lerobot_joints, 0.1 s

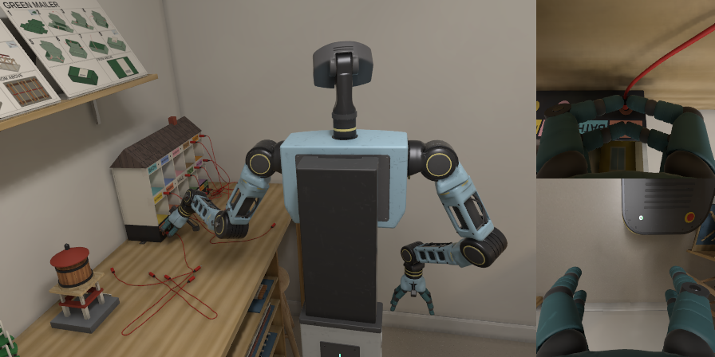R joints -6 32 -44 91 20 -64 -48, 265 -199 657, 0 0 -100, 0 100 0, 112, tips 19 -66 131, 19 66 131, -19 66 131, -19 -66 131. L joints -1 27 44 75 -12 -62 -40, 300 754 875, 3 69 -72, -100 3 0, 2, tips 19 8 109, 19 -10 109, -19 -5 108, -19 5 108. Torso joints 790. Base. Camera -1065 -129 1681, 89 28 -36, 27 -96 -8
{"right_j1.pos": -6.4, "right_j2.pos": 32.4, "right_j3.pos": -44.3, "right_j4.pos": 90.7, "right_j5.pos": 19.7, "right_j6.pos": -63.9, "right_j7.pos": -48.3, "right_grip.pos": 100, "right_thumb_x.pos": 18.6, "right_thumb_y.pos": -65.9, "right_thumb_z.pos": 131.1, "right_index_x.pos": 18.6, "right_index_y.pos": 65.7, "right_index_z.pos": 131.2, "right_middle_x.pos": -18.6, "right_middle_y.pos": 65.7, "right_middle_z.pos": 131.2, "right_ring_x.pos": -18.6, "right_ring_y.pos": -65.7, "right_ring_z.pos": 131.2, "left_j1.pos": -1.0, "left_j2.pos": 26.6, "left_j3.pos": 44.0, "left_j4.pos": 75.4, "left_j5.pos": -12.0, "left_j6.pos": -62.2, "left_j7.pos": -40.4, "left_grip.pos": 2, "left_thumb_x.pos": 18.6, "left_thumb_y.pos": 8.3, "left_thumb_z.pos": 109.2, "left_index_x.pos": 18.6, "left_index_y.pos": -9.6, "left_index_z.pos": 109.2, "left_middle_x.pos": -18.6, "left_middle_y.pos": -5.3, "left_middle_z.pos": 108.1, "left_ring_x.pos": -18.6, "left_ring_y.pos": 5.1, "left_ring_z.pos": 107.9, "t1.pos": 790.3, "forward.pos": 0.0, "left.pos": 0.0, "turn_left.pos": 0.0}

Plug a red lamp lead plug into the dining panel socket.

{"right_j1.pos": -6.4, "right_j2.pos": 32.3, "right_j3.pos": -44.3, "right_j4.pos": 90.7, "right_j5.pos": 19.6, "right_j6.pos": -63.9, "right_j7.pos": -48.3, "right_grip.pos": 100, "right_thumb_x.pos": 18.6, "right_thumb_y.pos": -65.8, "right_thumb_z.pos": 131.2, "right_index_x.pos": 18.6, "right_index_y.pos": 65.7, "right_index_z.pos": 131.2, "right_middle_x.pos": -18.6, "right_middle_y.pos": 65.7, "right_middle_z.pos": 131.2, "right_ring_x.pos": -18.6, "right_ring_y.pos": -65.7, "right_ring_z.pos": 131.2, "left_j1.pos": -0.2, "left_j2.pos": 27.8, "left_j3.pos": 44.0, "left_j4.pos": 73.2, "left_j5.pos": -11.6, "left_j6.pos": -61.3, "left_j7.pos": -40.7, "left_grip.pos": 0, "left_thumb_x.pos": 18.5, "left_thumb_y.pos": 1.3, "left_thumb_z.pos": 104.2, "left_index_x.pos": 18.6, "left_index_y.pos": 2.5, "left_index_z.pos": 100.1, "left_middle_x.pos": -18.6, "left_middle_y.pos": 3.3, "left_middle_z.pos": 101.5, "left_ring_x.pos": -18.6, "left_ring_y.pos": -3.4, "left_ring_z.pos": 101.3, "t1.pos": 790.3, "forward.pos": 0.0, "left.pos": 0.0, "turn_left.pos": 0.0}
